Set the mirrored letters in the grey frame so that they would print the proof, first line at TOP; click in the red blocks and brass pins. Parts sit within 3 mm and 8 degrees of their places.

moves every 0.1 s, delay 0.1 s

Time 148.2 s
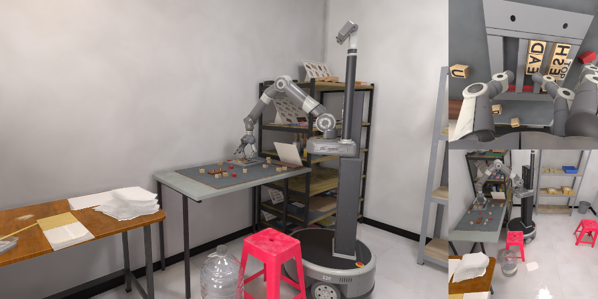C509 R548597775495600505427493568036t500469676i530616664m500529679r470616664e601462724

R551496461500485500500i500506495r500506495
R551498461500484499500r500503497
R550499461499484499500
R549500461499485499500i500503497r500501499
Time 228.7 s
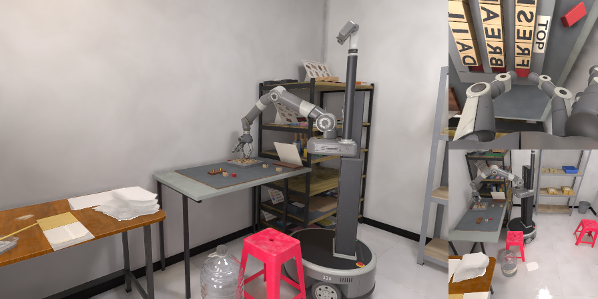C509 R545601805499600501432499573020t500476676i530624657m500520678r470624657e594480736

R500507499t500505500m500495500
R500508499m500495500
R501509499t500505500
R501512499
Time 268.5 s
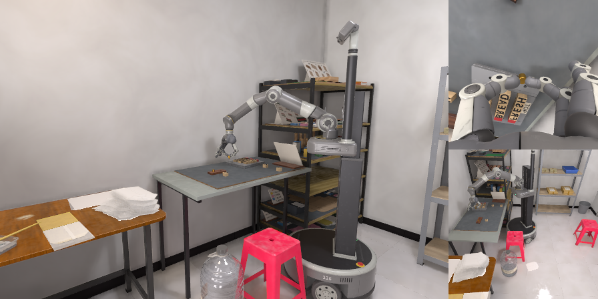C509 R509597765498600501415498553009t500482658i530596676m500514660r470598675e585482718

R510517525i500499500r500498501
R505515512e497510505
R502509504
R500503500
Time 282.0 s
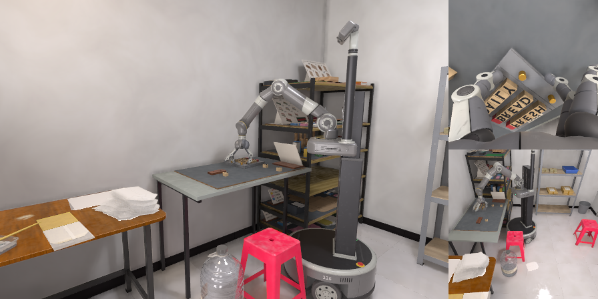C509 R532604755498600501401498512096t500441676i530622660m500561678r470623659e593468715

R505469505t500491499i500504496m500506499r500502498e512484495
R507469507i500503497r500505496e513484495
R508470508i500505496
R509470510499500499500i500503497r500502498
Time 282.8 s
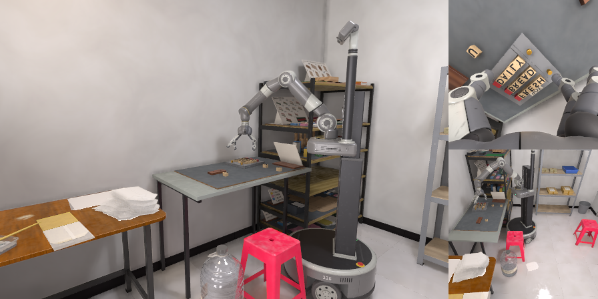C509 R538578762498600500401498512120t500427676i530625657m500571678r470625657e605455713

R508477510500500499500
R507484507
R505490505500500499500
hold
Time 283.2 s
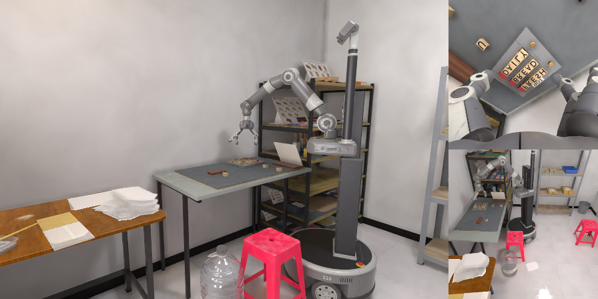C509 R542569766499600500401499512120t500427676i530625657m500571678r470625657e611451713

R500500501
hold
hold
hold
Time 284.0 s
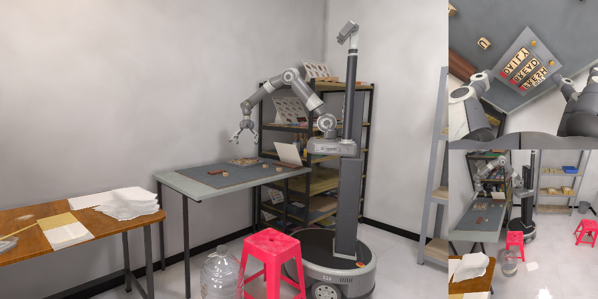C509 R542569766499600500401499512120t500427676i530625657m500571678r470625657e611451713

hold
hold
hold
hold
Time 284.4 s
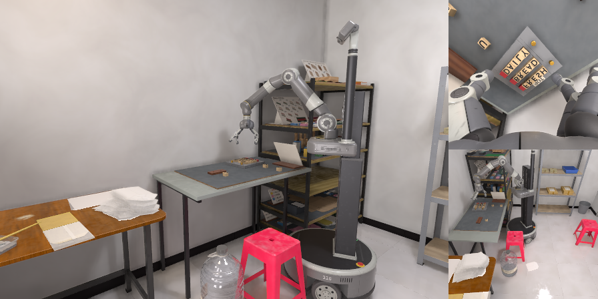C509 R542569766499600500401499512120t500427676i530625657m500571678r470625657e611451713

done
